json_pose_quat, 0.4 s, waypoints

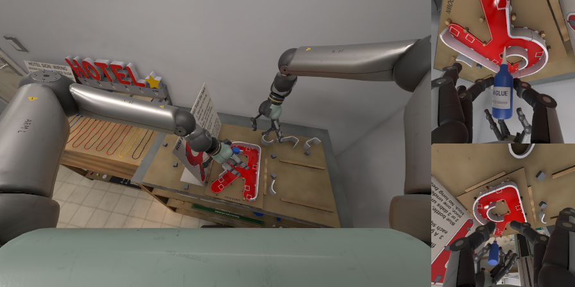R 571 -207 201, -22 20 -95, -52 -85 -5, 26, tips 0 -24 145, 23 98 133, 0 20 146, -23 102 130. L 446 -75 168, 20 -53 -82, 89 46 -7, 27, tips 0 24 145, 23 -78 145, 0 -21 146, -23 -78 145. Base. Head 0 55. Camera 129 0 731, 57 0 -82, 0 -100 0
{"right": {"position": [0.571, -0.207, 0.201], "rotation": [0.067, -0.952, 0.265, 0.136], "gripper": 0.026, "thumb": [0.000, -0.024, 0.145], "index": [0.023, 0.098, 0.133], "middle": [0.000, 0.020, 0.146], "ring": [-0.023, 0.102, 0.130]}, "left": {"position": [0.446, -0.075, 0.168], "rotation": [0.234, 0.487, 0.821, -0.185], "gripper": 0.027, "thumb": [0.000, 0.024, 0.145], "index": [0.023, -0.078, 0.145], "middle": [0.000, -0.021, 0.146], "ring": [-0.023, -0.078, 0.145]}, "base": [0.000, 0.000, 0.000], "head": [0.001, 0.961]}

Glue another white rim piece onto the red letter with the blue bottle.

{"right": {"position": [0.621, -0.254, 0.117], "rotation": [-0.008, -0.991, 0.130, -0.014], "gripper": 0.021, "thumb": [0.000, -0.022, 0.146], "index": [0.023, 0.103, 0.129], "middle": [0.000, 0.018, 0.147], "ring": [-0.023, 0.103, 0.129]}, "left": {"position": [0.398, -0.014, 0.132], "rotation": [0.312, 0.362, 0.870, -0.119], "gripper": 0.013, "thumb": [0.000, 0.016, 0.142], "index": [0.023, -0.078, 0.144], "middle": [0.000, -0.008, 0.142]}}
